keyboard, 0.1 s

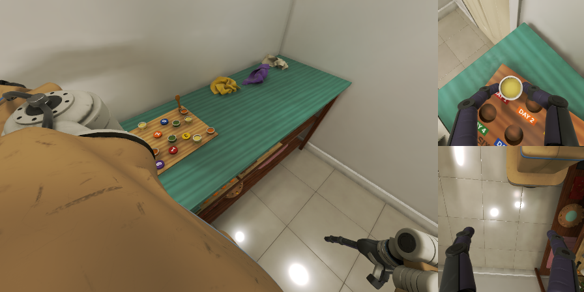R 427 621 35, 0 100 0, -67 0 74, 126, tips 0 -74 146, 0 74 147. L -792 512 217, -47 88 -1, -2 0 100, 35, tips 0 26 146, 0 -26 146. Base. Head 48 51. Camera 598, 0 78 63, 100 0 0

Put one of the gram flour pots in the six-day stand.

L> a3 f8 s3 x15
